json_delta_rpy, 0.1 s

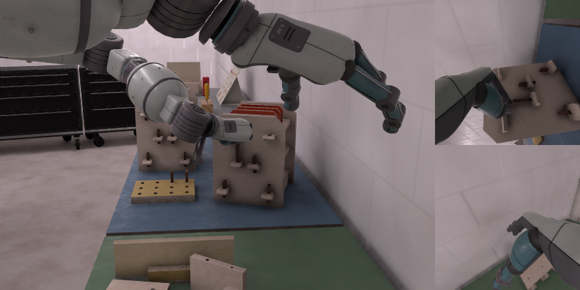R 905 -433 456, 48 51 -72, 73 -69 0, 119, tips 21 -14 152, 34 129 154, 9 130 155. L 847 303 219, 9 89 -44, -99 2 -15, 0, tips 21 -48 153, 25 -65 155, 9 -54 86. Base. Camera 704 -1005 565, 7 96 -26, 100 -7 -1

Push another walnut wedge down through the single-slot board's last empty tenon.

{"left": {"position": {"x": 0.7, "y": 2.2, "z": -2.9}}}
